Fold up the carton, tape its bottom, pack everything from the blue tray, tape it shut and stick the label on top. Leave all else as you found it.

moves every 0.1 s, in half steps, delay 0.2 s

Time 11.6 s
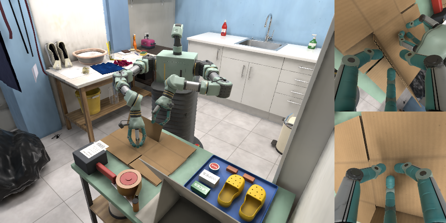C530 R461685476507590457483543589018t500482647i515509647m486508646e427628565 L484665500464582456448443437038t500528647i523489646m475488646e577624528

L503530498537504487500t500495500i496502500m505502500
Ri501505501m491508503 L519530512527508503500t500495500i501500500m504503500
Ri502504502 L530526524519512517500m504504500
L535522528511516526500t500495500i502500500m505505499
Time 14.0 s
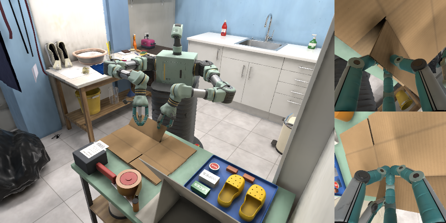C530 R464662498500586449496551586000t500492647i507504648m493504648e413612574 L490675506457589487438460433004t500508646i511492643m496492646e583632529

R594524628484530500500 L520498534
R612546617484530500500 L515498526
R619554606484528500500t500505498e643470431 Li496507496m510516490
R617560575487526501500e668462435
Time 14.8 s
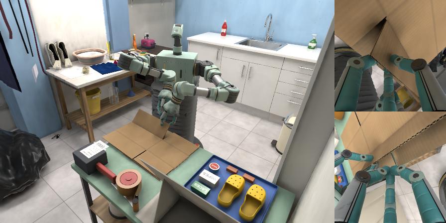C530 R494672532480575437521566572000t500493647i507504647m494504647e438599565 L495675512457589487438460433004t500508646i512492643m496493646e589633530

R518526440 Li493504496m510512491
Rt500502498i494496497m506496497
R501500474
hold
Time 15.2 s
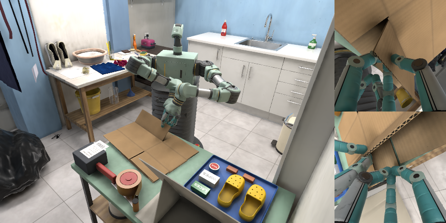C530 R501680523480572434524569568000t500496646i507506647m494506648e451603561 L495675509455588488438459433004t500510647i514495643m502495645e590633530

hold
R490516476506506499500
R486536457505512497500
R484548458 L501502506498500501500
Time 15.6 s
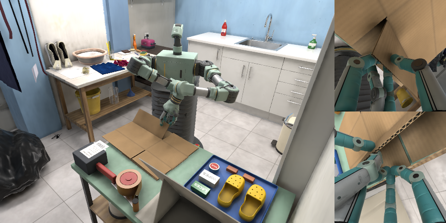C530 R501681520478573435522569569000t500493647i507504647m494505648e453604561 L494675512457589488438461432003t500509646i512493643m500494645e588632530

R488542477502508496500 L502496503498502501500
R491526493 L502482503497512499500
R495514499 L502462503495522496500t500488493i491504495m508513491
Rt500506497i492495495m508496495 L506436499495520496500
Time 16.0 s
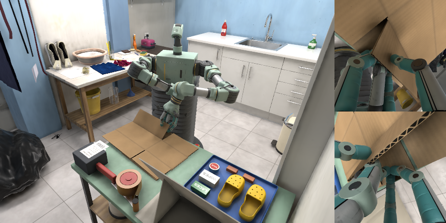C530 R500687514475573437526568568000t500493646i507504647m494504648e454610559 L494675512457589487437460433004t500508646i513493643m500493645e588633530

Rt500511494i486493491m514493491 L509416492
Rt500515492i482491488m518491488 L518400483500504500500
L526390473501500502500
Rm517491488 L536386462499498503500
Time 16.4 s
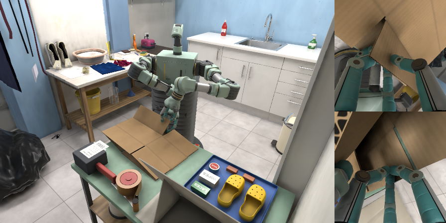C530 R500688514475573437527568568000t500493647i506502646m495502646e454611559 L495666511457590489431460440004t500508646i512492643m499493645e588627530

Ri482491489 L547386454498498504500
Ri483491489 L556394446496500505500
Rt500508496i490496495m510496495 L564404439
Rt500504498i495499498m505499498 L571416432498500504500
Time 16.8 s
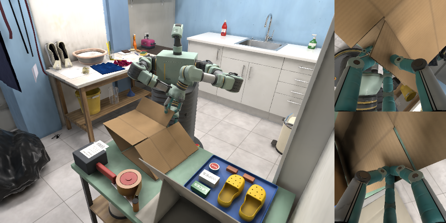C530 R500688514475574437527568568000t500493647i506502646m495502646e453611559 L502648504455589488432458440004t500508646i511492643m499493645e591617531

Rt500503498m504500498 L575428427498498504500
Ri496499498 L581444424496498505500
L582460426
L580476427497500502500
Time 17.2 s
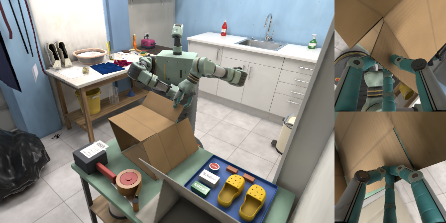C530 R500688514475574437527568568000t500491647i506502647m494502646e453611559 L513634493453587487434455440003t500508646i511492643m499493645e596609534

R495502503 L576490432497498502500
L565500441
L550508454
L528508472
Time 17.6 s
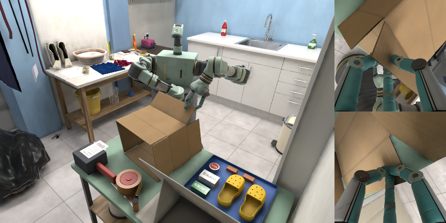C530 R500688514474574438526567570000t500491647i506502646m494502646e454611559 L526630481451586486435453441003t500508646i511492643m499493645e600607536

R498500508501498497500t500504498i496500498m504500498 L511508487499500498500
R519486528506490506500t500499499i501503499m500503499
R542468552513478518500t500490499i509508500m491508500
R553452569521462536500t500484500i514510501m486510501
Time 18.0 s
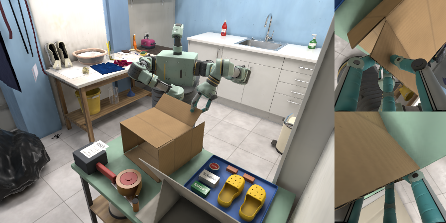C530 R500688514475574438526567569000t500491647i507502646m494502646e454611559 L532631476450586485435452441003t500508646i511492643m499493645e601607536

R543446572528448551500i513508501m486508501
R522448564535438563500m491505501
R504454554536430569500t500498500m497502500 L498496504
R493458546538428573500t500501500i501500500m499500500
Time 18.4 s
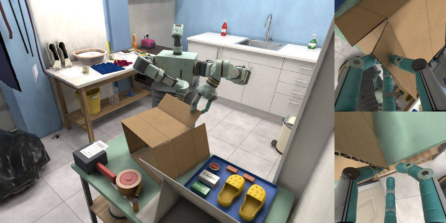C530 R508682525472576441496561579029t500476647i519512647m481512647e462603560 L532632476451586485435452441003t500508646i511493643m500493644e601608536

R490462541536430569500m500499500
R492472530525450550500
R494484517515472529500
Rt500501500i499499500m501499500
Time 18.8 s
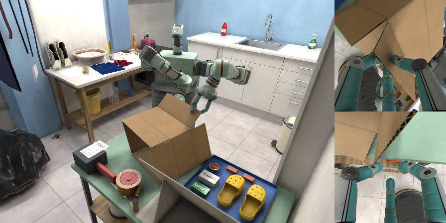C530 R507675532465575444444532577032t500476647i521513647m479512647e471589565 L531632476451586485435452441003t500508646i511493643m500493644e601608536

hold
hold
hold
Lt500487493i493504496m507513492
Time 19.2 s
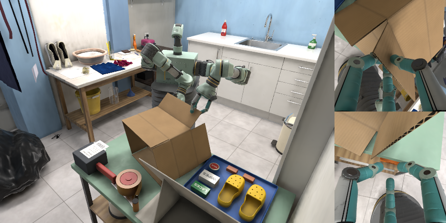C530 R506674533463574444436524573030t500477647i520512647m480512647e473586567 L531632476451586485435452441003t500508646i512493643m500493644e601608536

hold
R500496504 L499494505
hold
hold
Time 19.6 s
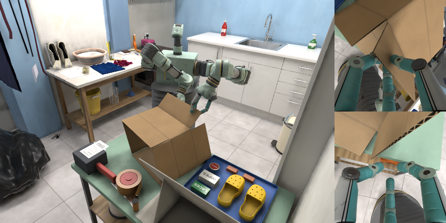C530 R506674533463574444436524574030t500477647i520512647m480511647e473586567 L531632476451586485435452441003t500508646i512493643m500493644e601608536

R499496503 L499494505
hold
hold
hold
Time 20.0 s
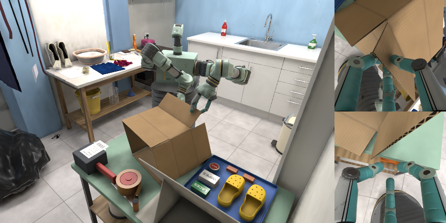C530 R506674534463574444436524574030t500477647i520512647m480511647e473586567 L531632476451586485435452441003t500508646i512493643m500493644e601608536

R513504483487486494500
R524510462478472490500
R517514443477470488500 Lm507514492
R497514437483476491500
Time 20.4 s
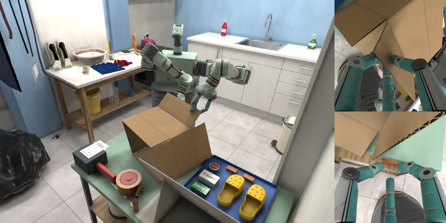C530 R508674532466573441434527571030t500477647i520512647m480511647e473586567 L531631476451586485435452441003t500508646i512493643m500493644e601607536

R474512432
R463512434t500504500i496497500m504498500
R470508453t500505500i495497500m505497500
R481504476499500498500t500505500i495497500m505497500
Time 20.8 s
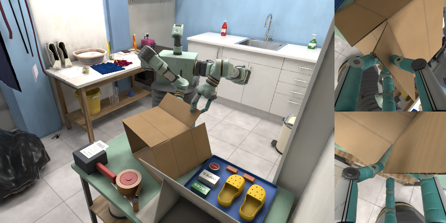C530 R508677521478569431428536559029t500477647i520512647m480511647e469589565 L531631476451586485435452441003t500508646i512493643m500493644e601607536

Rt500505500i495497500m505497500
R498496501t500505500i495497500m505497500
Rt500505500i495497500m505497500
Rt500505500i494497500m506497500 Lm506515492
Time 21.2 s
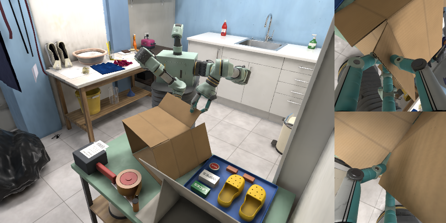C530 R505678516478568430428537559016t500484647i514508647m486508647e465592564 L531631476451586485435452441003t500508646i512493643m500493644e601607536

Rt500505500i494497499m506497499
Rt500505500i494496499m506497499
Rt500501499i496497499m502498499
Rt500506497i493495496m507495496
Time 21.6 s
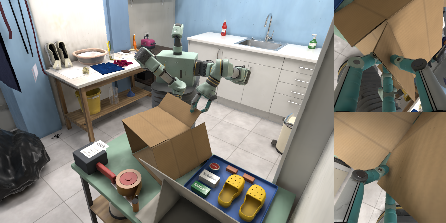C530 R505678516478568430428537559005t500489647i509506648m491506647e465592564 L531631476451586485435452441003t500508646i512493643m500493644e601607536

Rt500511494i487491491m512491492
Rt500515492i484489488m516490489
Ri486490489
Ri485490490m514490490
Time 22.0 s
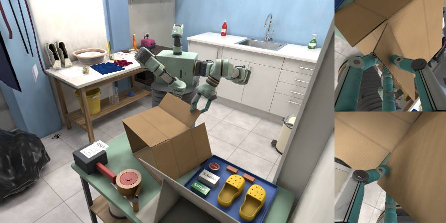C530 R505678516478568430428537559001t500490647i506505647m494504646e465592564 L531631476451586485435452441003t500508646i512493643m500493644e601607536

Ri486490490
hold
hold
R475442529512494505500 L482448517502490499500
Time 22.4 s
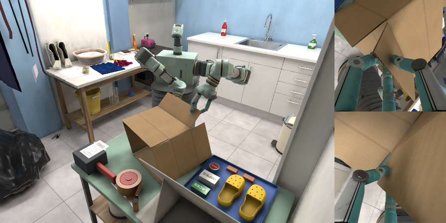C530 R505678516478568430428537559000t500490647i506504646m494504646e465592564 L531631476451586485435452441003t500508646i512493643m500493644e601607536

R452388552521488508500 L467398531505480497500
R430342570530484512500 L454358544506474494500
R422334576533482513500 L449352547506472494500
R419338571535480516500i487489490m513489490 L452362540506470494500
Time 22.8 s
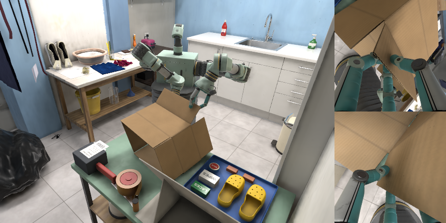C530 R501668520479572434425531558000t500490647i506504646m494504646e460585567 L529623478452586483439454436003t500508646i511493643m499493644e600604536

R419344564535480516500i484490489m515490489 L455374534507470496500m509511492
R417350556535480519500 L459386529507470496500
R417356552534480517500 L462396527506472494500
R426364544528478511500 L465408523504472495500
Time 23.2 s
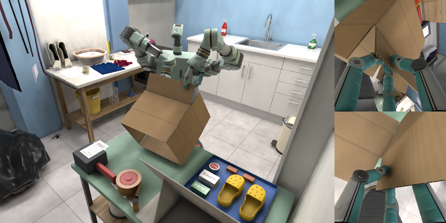C530 R487642532479582447416513553000t500490647i506505646m495505646e442566584 L521601485458588479449458425002t500508646i511493642m499494644e589587539

R439370534521478504500 L469422518504472495500
R449380523515476498500 L474436515504472495500
R454386516514476496500 L479450512506472494500
R457398509514476496500 L484462512507472496500
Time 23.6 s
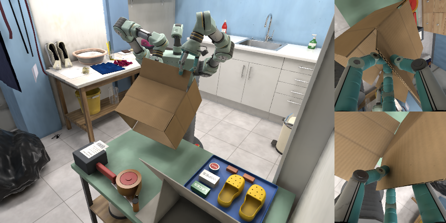C530 R475620539480588457410500543000t500490646i506505646m495505646e430556600 L515586488464590476461462416002t500508646i511493642m499494644e576574545

R458406504514478496500 L488474512507472496500
R462426499514478496500 L495494512504472495500
R464446494514478496500 L498516513504472495500
R467466487514476496500 L504538514506472494500
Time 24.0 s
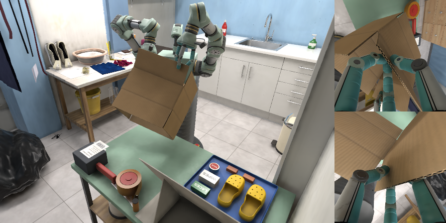C530 R468603540488592463405500531000t500490647i506505646m495504646e424554609 L512580489470592474474466409002t500508646i511493642m499493644e566568549

R469482483514476496500 L506554515507472496500
R473496479513478499500 L510566517507474496500
R478504478513478499500 L512570521507476496500
R486504485 L512552516505482497500
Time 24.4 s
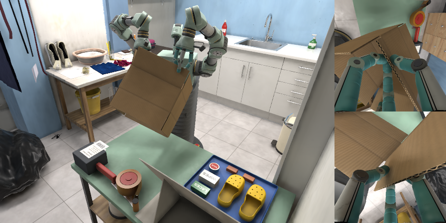C530 R463598538495595470402501518000t500490647i506505646m495504646e422555610 L513587491477594473488470405003t500508646i511493642m499493644e568569548

Rm515491490
hold
hold
hold
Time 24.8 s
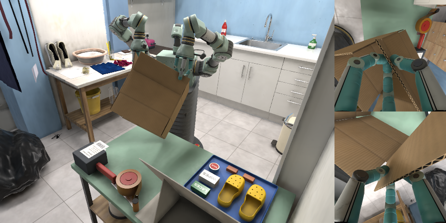C530 R461599535497597474400500510000t500490647i506504646m495504646e422557607 L515595493481595474497473404003t500508646i511493642m499493644e575574545

hold
B500499501
B501495504
B501490510
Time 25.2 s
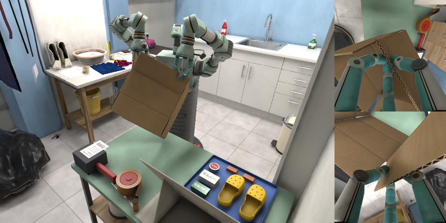C530 R461599535497597474400500510000t500490647i506504646m495504646e422557607 L515595493481595474497473404003t500508646i511493642m499493644e575574545

B502484516
B503478521
B504473525
B505468531
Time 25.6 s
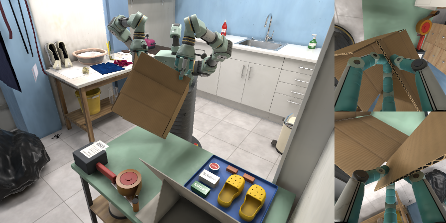C530 R460599534498597474400500507000t500490647i506504646m495504646e420557605 L515595494482595474500473404003t500508646i511493642m499493644e574574547

B506463536
L499498503 B507457541
B507453545
B508448550
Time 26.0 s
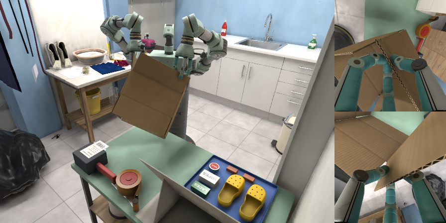C530 R456599530500597474400500498000t500490647i506504646m495504646e411557598 L515595495484595472509473404003t500508646i511493642m499493644e569574553

B509444554
B511440557
B511437560
R497498499 B512434564
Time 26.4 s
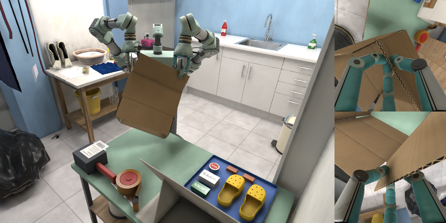C530 R452599525504597474401500483000t500490647i506504646m495504646e397557585 L514595499488595470523473406003t500508646i511493642m499493644e560574563

B513431567
B514428570
B514426571
B514425573
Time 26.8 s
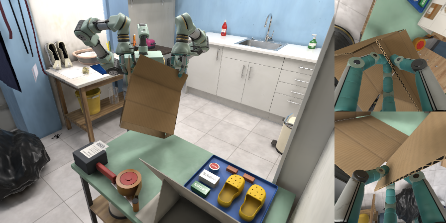C530 R447599516509597476406500466000t500490647i506504646m495504646e383557566 L513595502494595469539473412003t500508646i511493642m499493644e547574573

B514423574
B514422576
B515422576
L498498501499500498500 B515422576
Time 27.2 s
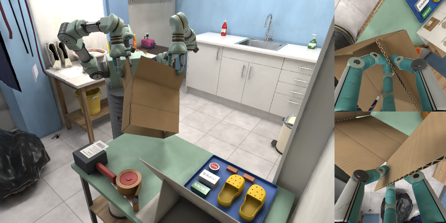C530 R443599506514597478415500447000t500490647i506504646m495504646e370557542 L511595506501595468557473422003t500508646i511493642m499493644e530574582

B515422575
B515422575
B515423574
B514425573
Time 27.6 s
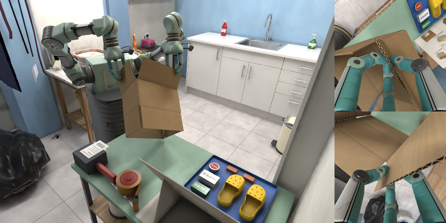C530 R442599494518597481428500430000t500490647i506504646m495504646e363557514 L508595509508595469572473436003t500508646i511493642m499493644e510574588

B513427571
B513429568
B513432566
B512435563
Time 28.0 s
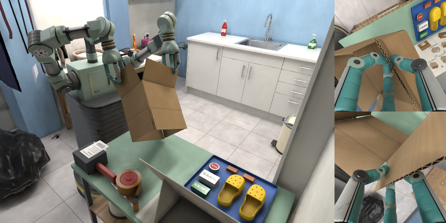C530 R443599483522597485444500417000t500490647i506504646m495504646e362557487 L505595511514595471583473452003t500508646i511493642m499493644e491574589

B511438560
B510441556
B509446552
Lt500488494m509513492 B508450548
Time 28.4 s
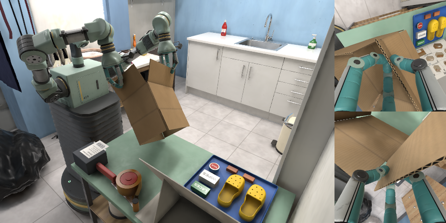C530 R446599474524597490460500408000t500490647i506504646m495504646e365557463 L502595512519595474591473467003t500508646i511493642m499493644e474574587

B507455544
B507459540
B506464534
B505469529
